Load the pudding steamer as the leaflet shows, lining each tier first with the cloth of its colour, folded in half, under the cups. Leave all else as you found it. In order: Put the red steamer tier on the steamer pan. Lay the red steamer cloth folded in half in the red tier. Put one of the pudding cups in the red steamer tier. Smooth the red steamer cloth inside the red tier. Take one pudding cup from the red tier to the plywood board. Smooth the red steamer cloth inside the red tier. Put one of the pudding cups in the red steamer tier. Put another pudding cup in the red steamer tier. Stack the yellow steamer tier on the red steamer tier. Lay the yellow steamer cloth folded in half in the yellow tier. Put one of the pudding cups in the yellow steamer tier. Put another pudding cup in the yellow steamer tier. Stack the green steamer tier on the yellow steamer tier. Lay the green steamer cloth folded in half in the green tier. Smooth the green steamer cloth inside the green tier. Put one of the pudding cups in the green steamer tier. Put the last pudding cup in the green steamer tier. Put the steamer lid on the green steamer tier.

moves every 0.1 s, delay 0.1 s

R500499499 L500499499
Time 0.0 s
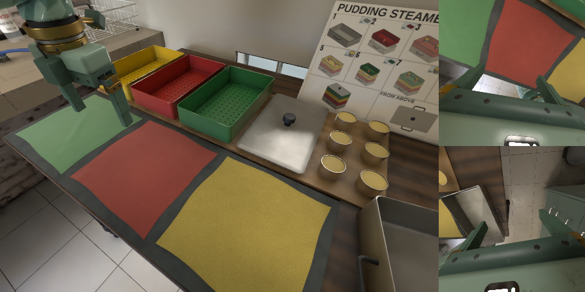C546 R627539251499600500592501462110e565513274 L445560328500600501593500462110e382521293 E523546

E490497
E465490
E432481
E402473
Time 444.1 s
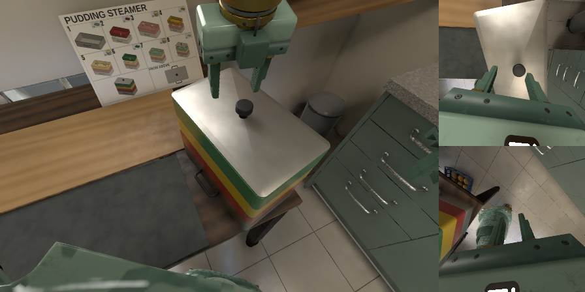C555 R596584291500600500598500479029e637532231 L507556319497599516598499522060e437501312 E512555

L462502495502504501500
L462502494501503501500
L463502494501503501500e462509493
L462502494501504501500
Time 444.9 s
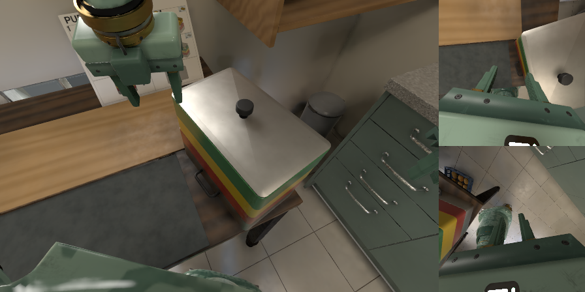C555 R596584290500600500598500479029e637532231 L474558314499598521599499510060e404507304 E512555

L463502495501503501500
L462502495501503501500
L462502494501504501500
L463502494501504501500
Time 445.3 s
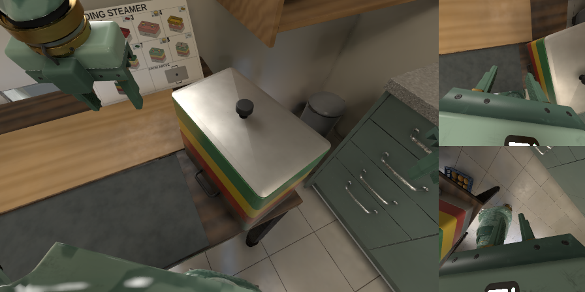C555 R596584290500600500598500479029e637532231 L457559312500597523600499505060e387513293 E512555

L463502495501504501500
L463502495501504501500
L466502495501503501500
L471501495501503501500
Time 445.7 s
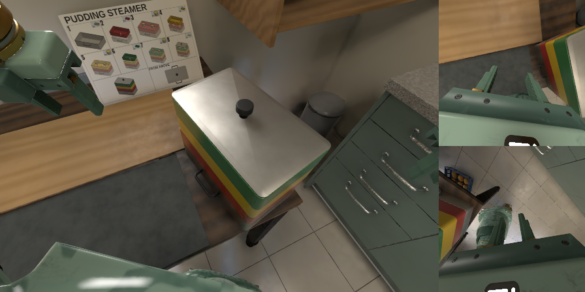C555 R596584290500600500598500479029e637532231 L441559310501597525600499498060e374523279 E512555

L478501497
L484501498500501501500
L491500499
hold
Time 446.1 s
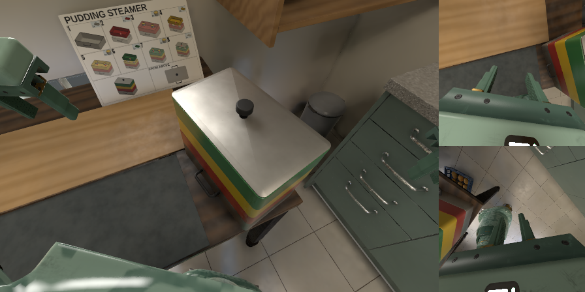C555 R596584290500600500598500479029e637532231 L432560309501597526600500496060e368531269 E512555

hold
hold
L500500500
hold
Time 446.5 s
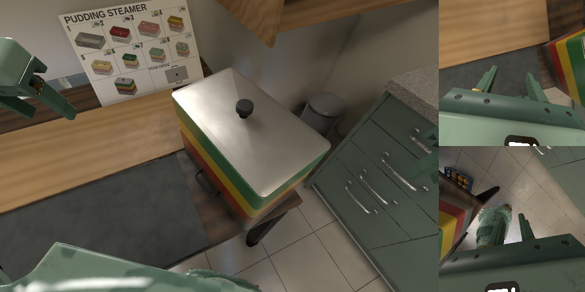C555 R596584290500600500598500479029e637532231 L432560309501597526600500496060e368531268 E512555

hold
hold
hold
hold
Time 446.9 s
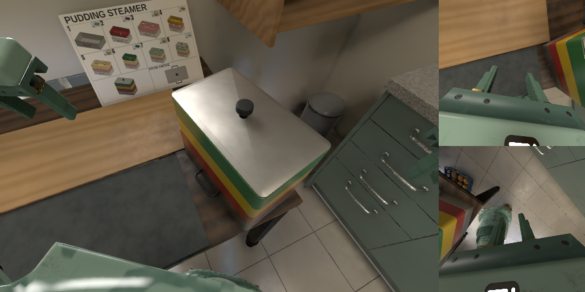C555 R596584290500600500598500479029e637532231 L432560309501597526600500496060e368531268 E512555

hold
hold
hold
hold
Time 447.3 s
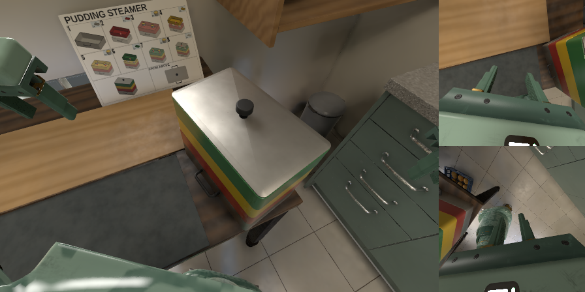C555 R596584290500600500598500479029e637532231 L432560309501597526600500496060e368531268 E512555

done
